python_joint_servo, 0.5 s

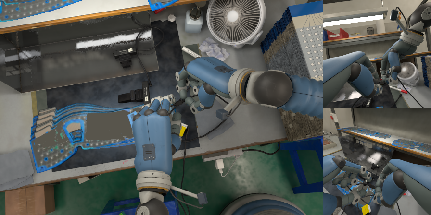R joints 103 -13 86 54 89 57 -116, 712 378 192, -20 35 -92, 96 28 -10, 0, tips 27 62 177, 33 86 180, 11 72 100, -19 70 89. L joints 122 92 59 127 -147 -27 84, 679 425 222, 57 -40 -72, -81 -17 -55, 13, tips 26 -47 198, 28 -103 200, 11 -70 120, -18 -65 106. Torso joints 98. Camera 495 495 1066, 23 -4 -97, -18 -98 0
right.servo_j([1.796, -0.225, 1.509, 0.950, 1.557, 0.990, -2.025])
right.gripper.move(0.000)
right.move_thumb(0.027, 0.062, 0.177)
right.move_index(0.033, 0.086, 0.180)
right.move_middle(0.011, 0.072, 0.100)
right.move_ring(-0.019, 0.070, 0.089)
left.servo_j([2.122, 1.603, 1.026, 2.211, -2.567, -0.464, 1.472])
left.gripper.move(0.013)
left.move_thumb(0.026, -0.047, 0.198)
left.move_index(0.028, -0.103, 0.200)
left.move_middle(0.011, -0.070, 0.120)
left.move_ring(-0.018, -0.065, 0.106)
torso.move(0.098)

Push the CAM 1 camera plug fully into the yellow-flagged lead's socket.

right.servo_j([1.798, -0.225, 1.511, 0.948, 1.559, 0.993, -2.028])
right.move_thumb(0.031, 0.073, 0.172)
right.move_index(0.036, 0.076, 0.173)
left.servo_j([2.071, 1.563, 1.006, 2.248, -2.864, -0.557, 1.827])
left.gripper.move(0.000)
left.move_thumb(0.027, -0.058, 0.195)
left.move_index(0.030, -0.093, 0.198)
left.move_middle(0.011, -0.070, 0.117)
left.move_ring(-0.018, -0.065, 0.105)
torso.move(0.096)
